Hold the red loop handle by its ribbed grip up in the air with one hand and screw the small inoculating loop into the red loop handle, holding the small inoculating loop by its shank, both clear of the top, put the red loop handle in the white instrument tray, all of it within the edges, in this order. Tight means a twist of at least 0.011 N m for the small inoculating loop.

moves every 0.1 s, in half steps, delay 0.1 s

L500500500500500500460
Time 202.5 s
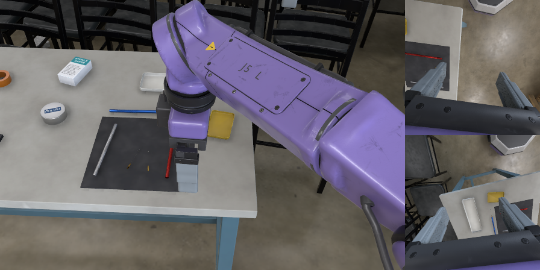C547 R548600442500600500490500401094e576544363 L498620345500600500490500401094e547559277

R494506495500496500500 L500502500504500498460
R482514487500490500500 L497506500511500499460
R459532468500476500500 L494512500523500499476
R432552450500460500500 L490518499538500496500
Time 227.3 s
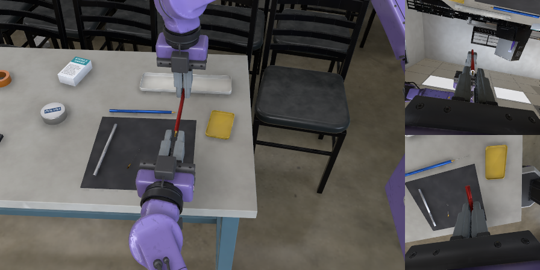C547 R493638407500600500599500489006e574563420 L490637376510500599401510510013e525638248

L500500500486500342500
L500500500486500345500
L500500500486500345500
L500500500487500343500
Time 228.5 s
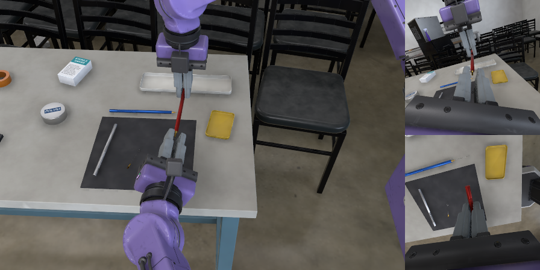C547 R493638407500600500599500489006e574563420 L490637376511500599594533490013e520617248

L500500500486498342500
L500498500484498344500
L500500500486500345500
L500500500486500345500
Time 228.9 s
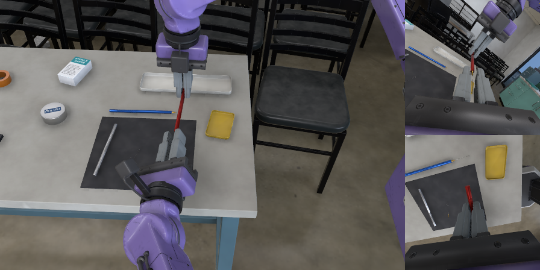C547 R493638407500600500599500489006e574563420 L490637376510500599584446491013e519610250

L500500500486500345500
L500500500486498345500
L500500500488498352500
L501500501491500393500
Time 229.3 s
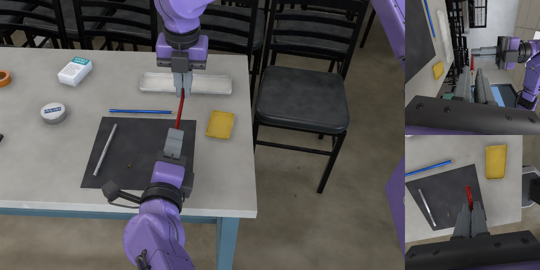C547 R493638407500600500599500489006e574563420 L490637376511500599512401499013e519605252

L500500500495500439487
L500500500
hold
hold
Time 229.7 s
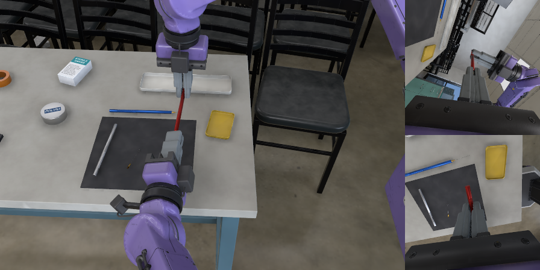C547 R493638407500600500599500489006e574563420 L490637376510500599475403503002e520603253

L500498500500500508500
L500500500503500551500
L500500500508500599500
L500500500513500635500
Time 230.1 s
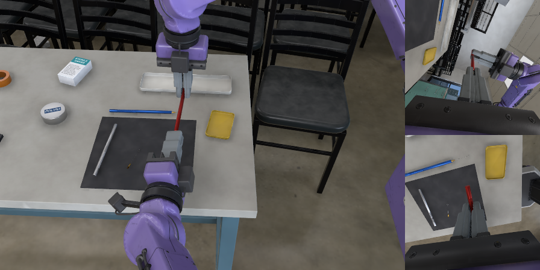C547 R493638407500600499599500489006e574563420 L490637376510501599489401502002e520603253

L500500500514502649500
L500500500514500655500
L500500500513500657500
L500500500514500658500
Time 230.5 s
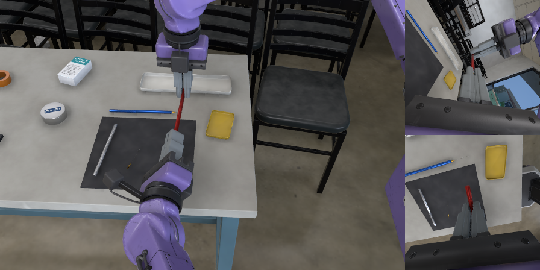C547 R493638407500600500599500489006e574563420 L490637376511501599566426493002e519607251

L500500500514502658500
L500500500514502655500
L500500500514500655500
L500498500514500655500
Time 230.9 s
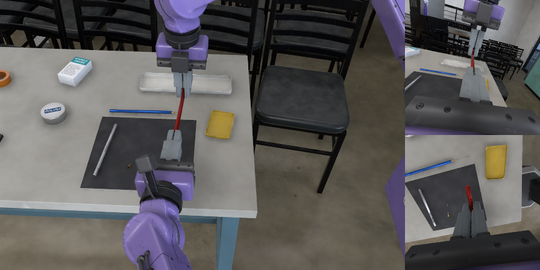C547 R493638407500600500599500489006e574563420 L490637376511501599599506489002e519612249

L500498500514500658500e506548487
L500498500514502658500
L500500500514502658500
L500500500514500655500
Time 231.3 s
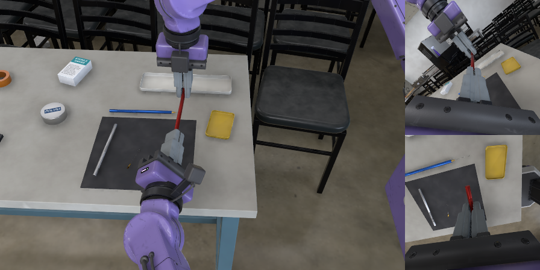C547 R493638407500600499599500489006e574563420 L490637376511500599547588494002e520621247

L500500500514500655500
L500500500514500655500
L500500500513500657500
L500500500513500657500
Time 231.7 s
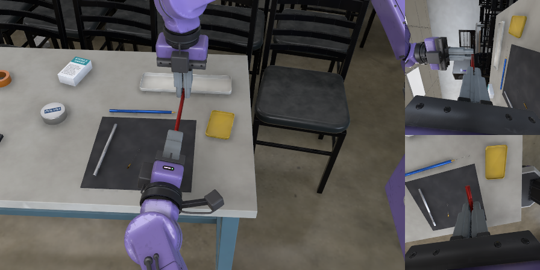C547 R493638407500600499599500489006e574563420 L490637376511500599472596503002e521626247

L500500500513500657500
L500500500513500657500
L500500500514500655500
L500500500514500655500
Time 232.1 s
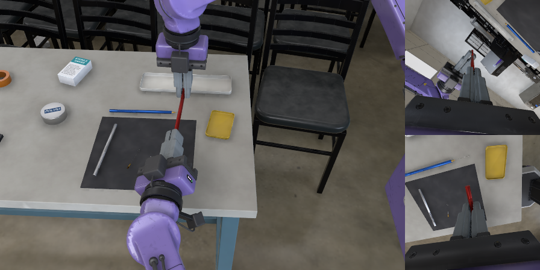C547 R493638407500600500599500489006e574563420 L490637376510501599408538509002e523633247

L500500500514500655500e521550513
L500500500514500658500
L500500500514500658500
L500500500513500657500
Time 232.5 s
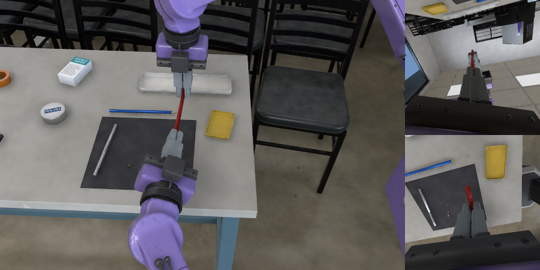C547 R493638407500600500599500489006e574563420 L490637376511500599420441509002e527643249

L500500500512500648500
L500500500510500606500e518532516
L500500500506500559500
L500500500503500521500
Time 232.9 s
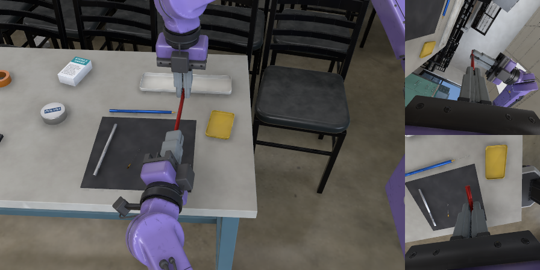C547 R493638407500600500599500489006e574563420 L490637376511501599471404504002e529647251

hold
hold
hold
L500500500500500500511
hold
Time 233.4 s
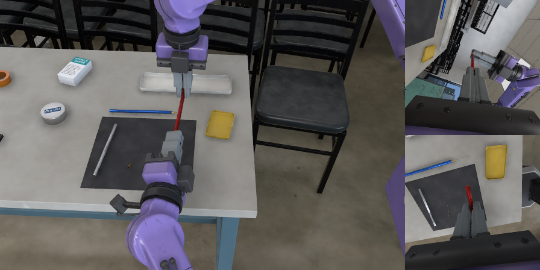C547 R493638407500600500599500489006e574563420 L490637376511500599476403503002e530648252

hold
hold
L500498500497500473500
L500498500494500425500
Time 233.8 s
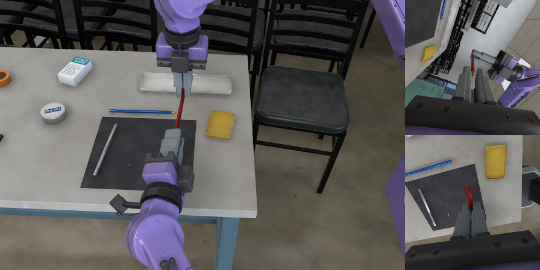C547 R493638407500600500599500489006e574563420 L490637376511500599476403503013e530648252

L500498500489500380500
L501502499488500355500e481464483
L501500499486500348500
L501500499486500345500
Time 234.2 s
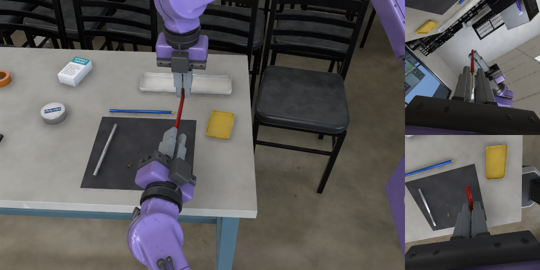C547 R493638407500600500599500489006e574563420 L490637376511500599422438508013e528644250

L500498500486500345500
L500500500486500342500
L499500499484500344500
L499500499486500345500e487460494
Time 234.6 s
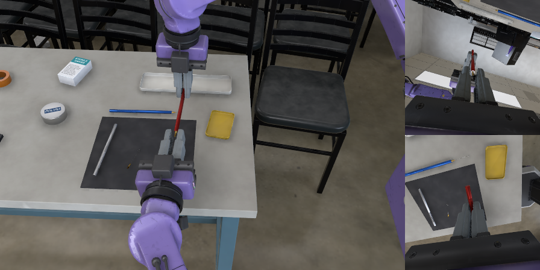C547 R493638407500600500599500489006e574563420 L490637376511500599406533510013e524634247

L499500499486500345500
L500500500487500343500
L500500500487500343500
L500500500487500343500
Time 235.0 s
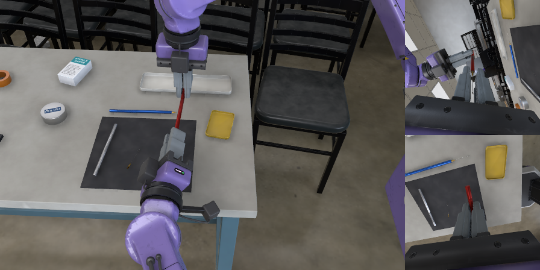C547 R493638407500600500599500489006e574563420 L490637376511500599457590505013e522630247

L500500500486500345500
L500500500484500344500
L501500499484500344500
L501500499486500345500
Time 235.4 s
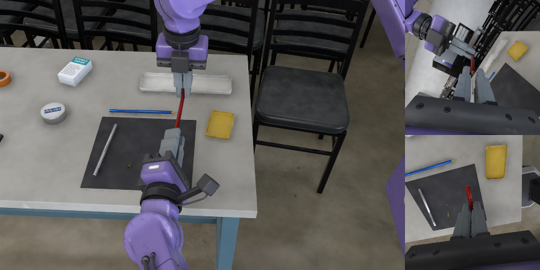C547 R493638407500600500599500489006e574563420 L490637376511500599543590495013e520622247

L500500500487498343500
L500500500487498343500
L500498500487500343500
L500498500486500345500
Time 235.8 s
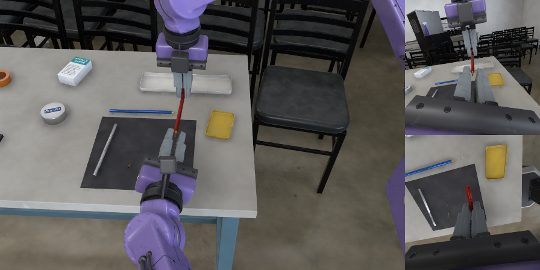C547 R493638407500600500599500489006e574563420 L490637376511500599599511490013e519614249

L500498500486500345500
L500500500486500345500
L500500500487500343500
L500500500486500342500
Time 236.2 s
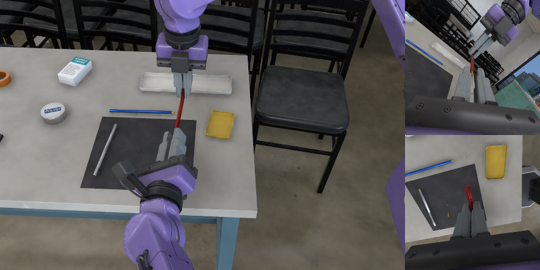C547 R493638407500600500599500489006e574563420 L490637376511500599578438492013e519609251

L499500499486500342500
L500500500484500344500
L500500500487500370500
L500498500493500418500
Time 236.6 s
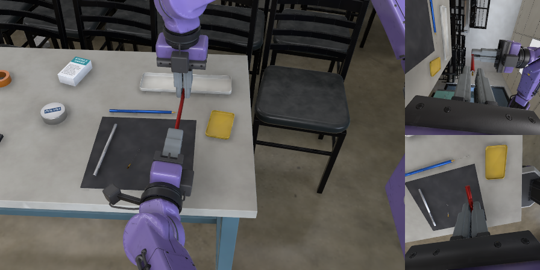C547 R493638407500600500599500489006e574563420 L490637376511500599500400500013e519604253

L500500500496498462487
hold
hold
hold
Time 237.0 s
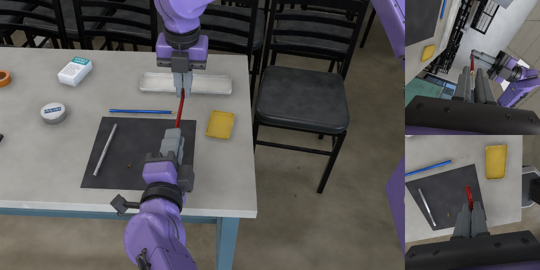C547 R493638407500600500599500489006e574563420 L490637376510500599475403503013e520603254

hold
hold
L501500499503502527500
L501500499506502575500
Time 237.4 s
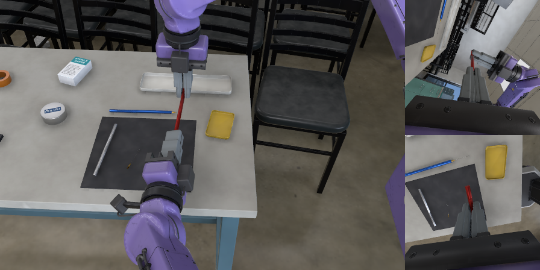C547 R493638407500600500599500489006e574563420 L490637376510500599475403503002e520603254

L501500499511500620500
L500500500512500645500
L500500500514500652500
L500500500514500655500
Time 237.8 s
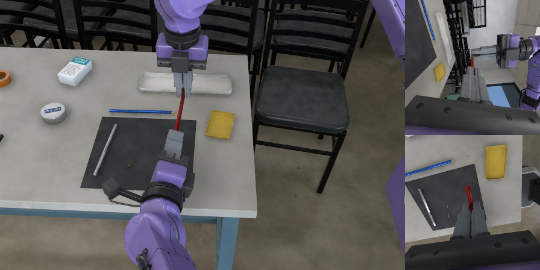C547 R493638407500600500599500489006e574563420 L490637376510501599548413495002e519606252

L500500500513502657500e498538485
L500500500514500658500
L501500499514502658500
L501500499516502656500
